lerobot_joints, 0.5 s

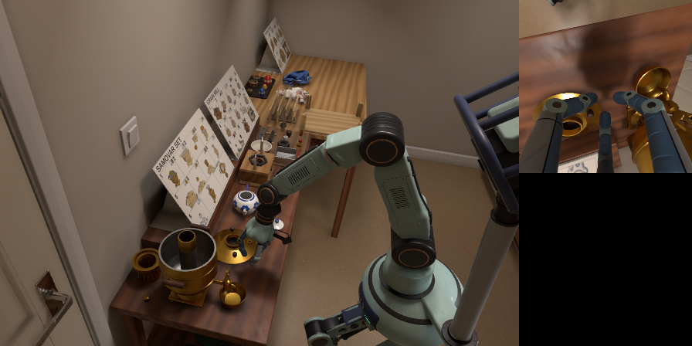R joints 23 11 119 29 32 -73, 409 -133 87, 23 10 -97, 87 43 25, 28, tips 0 -22 146, 20 11 147, -19 11 147. Torso joints 144. Base. Camera 580 656 1039, -17 -78 -61, -98 17 6
{"j1.pos": 23.5, "j2.pos": 10.8, "j3.pos": 119.4, "j4.pos": 28.7, "j5.pos": 32.4, "j6.pos": -72.6, "grip.pos": 20, "thumb_x.pos": 0.0, "thumb_y.pos": -22.0, "thumb_z.pos": 146.4, "index_x.pos": 19.7, "index_y.pos": 10.6, "index_z.pos": 146.8, "middle_x.pos": -19.4, "middle_y.pos": 10.7, "middle_z.pos": 146.9, "t1.pos": 143.7, "forward.pos": 0.0, "left.pos": 0.0, "turn_left.pos": 0.0}

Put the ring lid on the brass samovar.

{"j1.pos": 34.3, "j2.pos": 17.5, "j3.pos": 108.7, "j4.pos": 33.4, "j5.pos": 44.1, "j6.pos": -106.4, "grip.pos": 20, "thumb_x.pos": 0.0, "thumb_y.pos": -22.4, "thumb_z.pos": 146.4, "index_x.pos": 19.0, "index_y.pos": 10.6, "index_z.pos": 146.4, "middle_x.pos": -18.8, "middle_y.pos": 10.7, "middle_z.pos": 146.5, "t1.pos": 143.7, "forward.pos": 0.1, "left.pos": 0.0, "turn_left.pos": 0.0}
